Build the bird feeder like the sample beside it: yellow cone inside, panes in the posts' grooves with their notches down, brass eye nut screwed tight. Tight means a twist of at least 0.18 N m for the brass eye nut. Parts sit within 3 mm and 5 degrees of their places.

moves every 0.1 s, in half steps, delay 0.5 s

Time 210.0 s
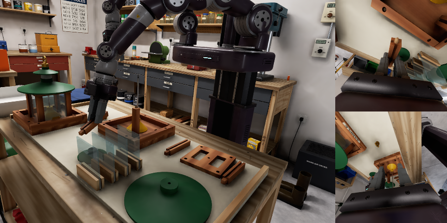C518 R440526500518595475580501560036e475420525 L445567418489598486596507471019e502461439

R577490403 L584460526556452522500
R580490397 L584476524557460521500
R581490396 L582492525554466518500
R581490396 L573510523545474513500
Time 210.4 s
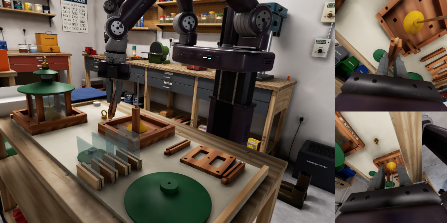C518 R445526493517595475580501560036e479418520 L460551422493599508599505515019e513442434

R578490399 L564524520534482510500
R575492404 L549532515518492505500
R569494410 L536532510506498500500
R560504423 L522524507
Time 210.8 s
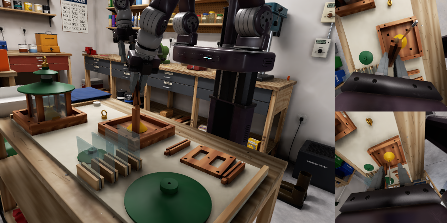C518 R461524471517596476580501560036e488416511 L478544428471587539586506550019e529436425

R548516437 L513516505
R533526459 L506506503
R521532475
R510526488
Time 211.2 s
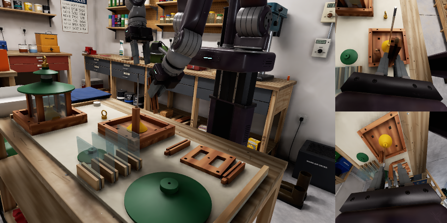C518 R478523449517596476580501560036e495417501 L490549431461576553580500560019e533442419

R504518496
hold
hold
hold
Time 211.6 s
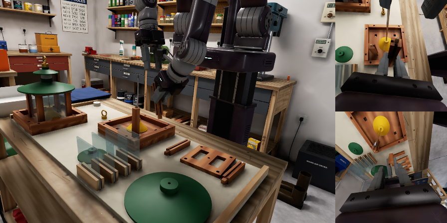C518 R487527437517595475580501560036e497422493 L493552432462576552580499560019e533443418

hold
hold
hold
hold
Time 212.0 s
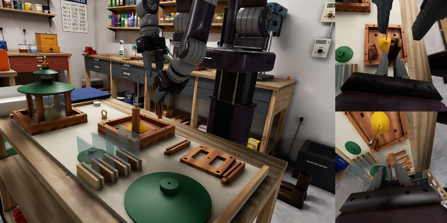C518 R488531436518595475580501560036e497423491 L493552432462576552580499560019e533443418

R500500506 L498498504
hold
R500498503
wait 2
R504510499
R506522495
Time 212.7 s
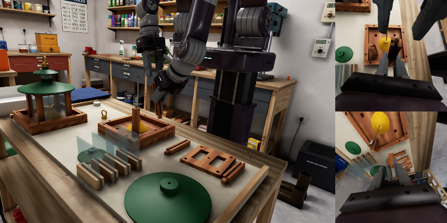C518 R488531436518595475580501560036e497423491 L492552432462576552580499560019e533443419

R509534492
R509542489500500500500
R509538492
R507528493
R504512499
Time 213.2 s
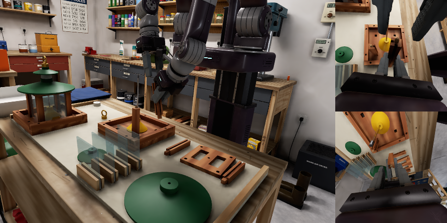C518 R488532436518595475580501560036e497424491 L492552432462576552580499560019e533443419

hold
hold
R500498503500500500464
L500500503
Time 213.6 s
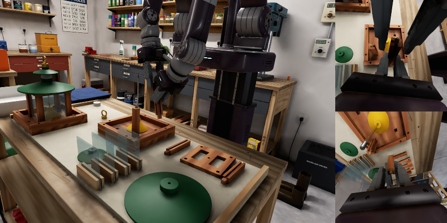C518 R490541433518595475580501560036e496431485 L492552432462576552580499560019e533443419

hold
R501498501
hold
hold
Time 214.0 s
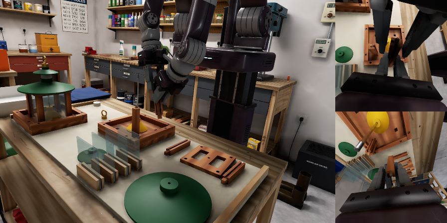C518 R490542433518595475580501560034e496431485 L492552432462576552580499560019e533443419

L501498504500500500517
hold
hold
hold
L503494497
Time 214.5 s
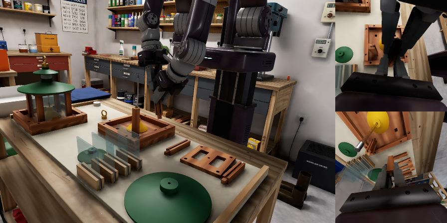C518 R490542433518595475580501560019e496431485 L492552432462576552580499560019e533443419

L507488493
R500500508 L512476486
R498506521501498501500 L519462477
R499510547504496504500 L521460475
R507514575508492509500 L518464478
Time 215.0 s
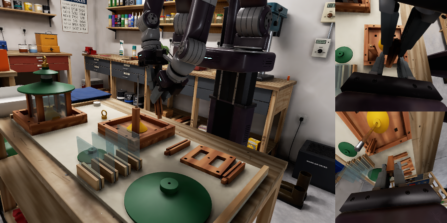C518 R490542433518595475580501560019e496431485 L493552432462576553580499560036e533443419

R510518594512488513500 L515472486
R505518601516484518500 L510480491
R482518593519484518500 L504490496
R446520571519484515500
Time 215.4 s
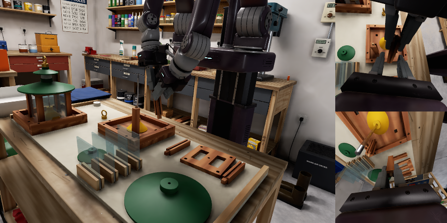C518 R489543436517596476579501561019e496431486 L496546428461576552580499560036e538438418

R423522549518486514500
R418526535514488512500
R431532522509492510500
R457538515
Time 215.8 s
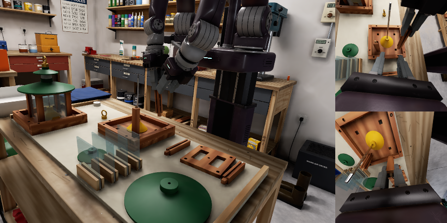C518 R490547455509599486573503568019e497428490 L498541424461576552580499560036e540435417

R478534506501498504500
R493524504
R499514501
L501498501
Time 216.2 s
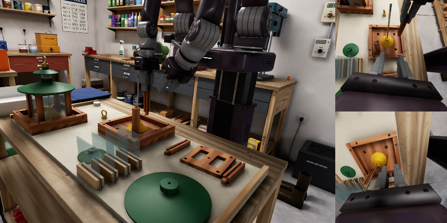C518 R474553465502600498566500575019e487432488 L498541424462576553580499560036e540435417

hold
hold
hold
hold
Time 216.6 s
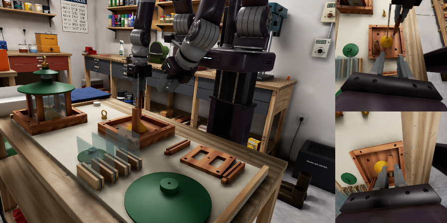C518 R470559466499600499565501576019e484437486 L498541424462576553580499560036e540435417

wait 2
R500502503
R500506503
R501508501499500499500
R501508501
R500508503
R503508503
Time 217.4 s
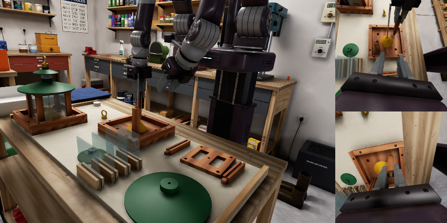C518 R470560466499600499565501576019e484437485 L498541424462576553580499560036e540435417

R501510501
R501510501
R501508501
R501506501
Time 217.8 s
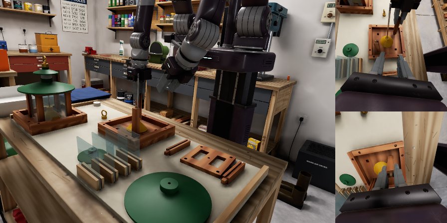C518 R470562466500600499565501576019e483439485 L498541424462576553580499560036e540435417

hold
R500500503
hold
hold
